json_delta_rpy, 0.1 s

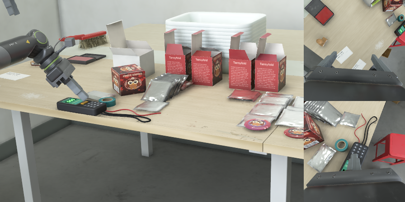R 378 -491 46, 28 -55 -78, -89 -46 1, 0. L 596 -28 251, 8 -32 -95, -79 -60 14, 110. Camera -743 -1410 493, 81 49 -31, 50 -86 -5

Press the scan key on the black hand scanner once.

{"right": {"position": {"x": -0.2, "y": -0.3, "z": -2.6}}}
